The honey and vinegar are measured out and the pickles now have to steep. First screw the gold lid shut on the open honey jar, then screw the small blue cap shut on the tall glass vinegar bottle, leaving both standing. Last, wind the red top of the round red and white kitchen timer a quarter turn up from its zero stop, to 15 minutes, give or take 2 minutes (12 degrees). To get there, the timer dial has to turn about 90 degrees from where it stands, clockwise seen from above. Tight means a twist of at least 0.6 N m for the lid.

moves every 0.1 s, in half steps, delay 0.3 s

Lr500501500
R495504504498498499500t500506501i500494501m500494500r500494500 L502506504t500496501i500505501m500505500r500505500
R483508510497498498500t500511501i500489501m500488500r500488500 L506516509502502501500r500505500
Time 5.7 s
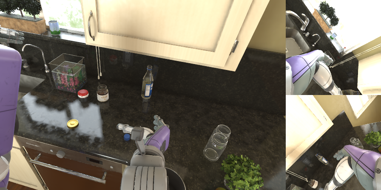C538 R511591329451536579587518546096t515488623i521606624m504606625r487607622e512637246 L388569415590526534542462417096t515512623i521394624m504394625r487393622e313609368

R464516524493494493500t500507502i500496501m500496500r500494500 L513532519502506504500t500496501i500505501m500505500r500505500
R443524536489490488500t500516502i500492501m500495500r500494500 L522550528504508508500t500495501m500501500
R428532547486488485500t500503500i500497500m500497500 L529562535505510511500t500490502i500505501m500501500
R418540555483488483500t500507500i500495500 L536572540506510512500t500497501i500501500m500501500
R414542560482488480500t501516500i500491501m500494500 L539574539506510512500t500495501i500503500m500503500
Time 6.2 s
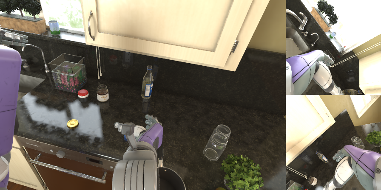C538 R507593332450540577586517548085t515497625i521597626m504598625r488597622e512637247 L389573417591527532540464416094t515508624i521400625m504399625r488398622e313612370

R413542562479488478500t500498500i500500499m500499500 L541572536507510515500t500504499i500498499m500501500
R414544564477488477500t500492499i500503499 L544572535507508517500
R416548568478486475500 L546570532507508517500
R420550569478484475500e486474590 L547568530509508516500i500499500
R420552569477484474500t500498499e478470594 L550570530507506517500
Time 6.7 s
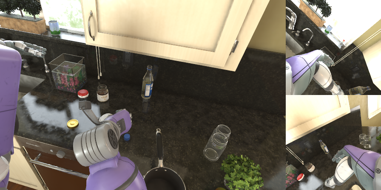C538 R485604346451560563583510555063t516512626i521588627m504592625r488595622e513632261 L399592427590536525535473410084t515501626i521403626m504401625r488400622e314621374

R423554568479480474500e472474590 L552570531507506517500
R425558570481476472500e470454572 L553570532507506517500
R426562571481472472500e471442555 L556570532507504517500
R432564570482466473500 L555572533506504519500
R436568568484460474500 L556574534505504518500
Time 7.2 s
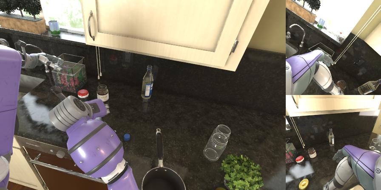C538 R463619364460582541575504565079t515499624i521594625m504594625r488595622e509623286 L412611435585548522532485406090t515505625i521401625m504401625r488400622e317620379

R436572570485454473500 L559576538503504517500
R439574567489448473500e457492555 L556576542503504517500
R437580566493440475500e459464542 L557582544503506517500
R445578562496436478500e460456533 L552576541500504514500
R450578558498432479500e454478541 L545568536501504513500
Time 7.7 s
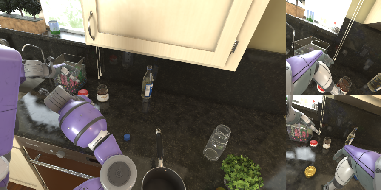C538 R443640384477597512545500589079t515499624i521594625m504594625r488595622e498616304 L429634446576562520529496404090t515505625i521401625m504401625r488400622e326618392

R455574554501432481500 L536556532500502510500
R461564546503438485500 L524538524500502507500
R469550534502450490500 L515522513
R481530521503468495500 L505510506
R490516510504484498500
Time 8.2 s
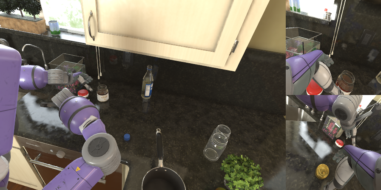C538 R431660398494600499492500600079t515499624i521594625m504594625r488595622e486611316 L440651455569570518525500403090t515505625i521401625m504401625r488400622e340622405

hold
hold
R500500500499500502500
hold
hold
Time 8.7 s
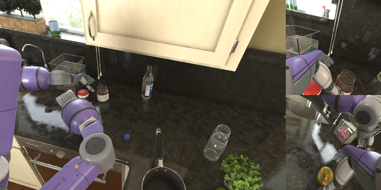C538 R427668403501600500465500594079t515499624i521594625m504594625r488595622e481618321 L442655457568571517524500403090t515505625i521401625m504401625r488400622e343623406

Rt500501500i500499500m500499500 L502500501i500501500m500501500
R498504499t500504500i500498500r500498500 L509506501t500499500i500502500r500502500
R497510498t500509501i500495501m500498500 L516514501t500493501i500505501m500502500
R497520498t500503500i500498500m500499500 L528524505t500499500i500501500m500501500r500502500
R495526497t500499500m500499500 L536530508t500494501i500504501m500503500
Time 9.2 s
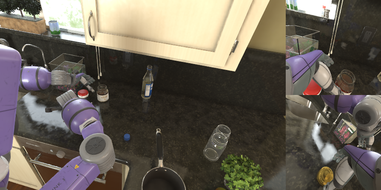C538 R427668403500600500465500594079t515500624i521593625m504594625r488595622e481618321 L443655457568571517524500403089t515505625i521401625m504401625r488400622e343623406

R495528497i500502500 L540536509t500502499i500498499m500501500
R497526498i500501500 L539536507i500498500
R498522499 L534534507m500499500
R500520500e504524498 L530530506
R500516500e504528498 L521522505
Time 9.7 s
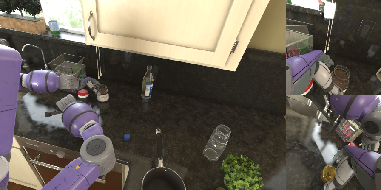C538 R426673402500600500465500594074t515503624i521591625m504592625r488593622e482621321 L450661459568571517524500403081t515500625i521405626m504403625r488402622e350627410

R500510500e500518500 L512514504
R500504500e501510498 L506506502
hold
hold
hold
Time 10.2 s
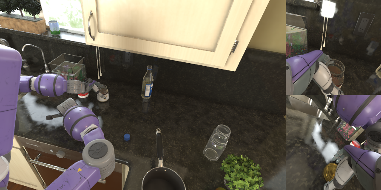C538 R425678402500600500465500594074t515502624i521591626m504592625r488593622e482626321 L457668460568571517524500403086t515503624i521402626m504403625r488402622e357631413

Rt500503500i500498500m500497500r500498500 Lt500497500i500502500m500503500r500503500
Rt500505500i500496500m500495500r500495500 Lt500494500i500504500m500505500r500505500
Ri500495500m500495500 Lm500505500r500505500
Rt500504500i500495500m500495500r500495500 Lt500495500i500503500m500505500r500505500
Rt500504500i500495500m500495500r500495500 Lt500495500i500503500m500505500r500505500
Rt500504500i500495500m500495500r500495500 Lt500495500i500503500m500505500r500505500
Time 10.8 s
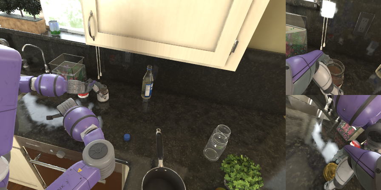C538 R425678402500600500465500594068t515506624i521589625m504589625r488590622e482626321 L457668460568571517524500403078t515499624i521405626m504406625r488406622e357631413

Rt500504500i500495500m500495500r500495500 Lt500495500i500503500m500505500r500505500
Rt500504500i500495500m500495500r500495500 Lt499500500i500503500m500505500r500505500
Rt500499500i500495500m500499500r500495500 Lt500501500i500503500m500505500r500505500
Ri500495500m500501500r500495500 Li500503500m500501500r500505500
Rt500512499i500495499m500497499r500496500 Li500503500m500499500r500505500
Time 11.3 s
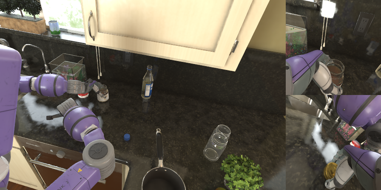C538 R426678402500600500465500594056t515510624i521581625m504582625r488582622e482626321 L457668460568571517524500403068t515494624i521410626m504414625r488413621e357631413

Rt501526497i500490499m500493499r500497500 Li500503500r499500500
Rt503535493i499485497m500490498 Li500503500r500499500
Rt502531493i499483497 Li500504500
Rt502532492i499480496m500486497r500495499 Li500504500
Rt502531493 Li500504500
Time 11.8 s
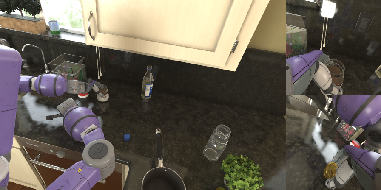C538 R425678402500600500465500594052t515512624i521579625m504581625r488576622e482626321 L457668460568571517524500403067t515496624i521414626m504414625r487417622e357631413

Rm501486497 Lt500498500i500500499
Lt500486500i500506499m500504499r500502500
Lt501474498i500512499m500507499r500503500
Lt502466495i500518498m500510499r500505500
Rt500532492
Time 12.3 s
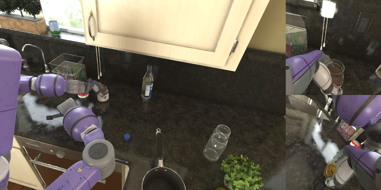C538 R425678402500600500465500594050t516514625i521578625m503581625r487574621e482626321 L457668460568571517524500403065t515496624i521418626m504414625r488416622e357631413

Lt502466494i499519497m500511498r500506500
hold
hold
hold
hold
hold
